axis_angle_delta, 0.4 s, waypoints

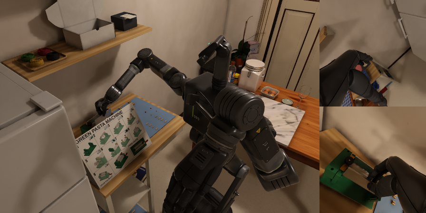R 322 -588 177, 2 -4 -100, 34 -94 4, 0, tips 14 40 124, 23 54 126, 6 54 125, -10 43 56, -22 41 51. L 514 322 622, 0 0 -100, -100 0 0, 96, tips 15 12 123, 21 -106 124, 4 -106 125, -13 -107 122, -28 -104 102. Base. Camera 746 514 1090, -50 -62 -61, -77 63 -2

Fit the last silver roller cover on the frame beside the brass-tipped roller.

right position: 0.2 -0.2 -0.9; rotation: -0.05 0.45 -0.89 1.1; thumb: 0.0 1.6 -0.6; index: -0.2 -0.8 -0.3; middle: 0.0 -0.9 -0.5; ring: 0.0 0.0 0.0; little: 0.1 -0.1 0.1
left rotation: -0.13 -0.99 -0.01 0.1
base: 0.0 0.0 0.0
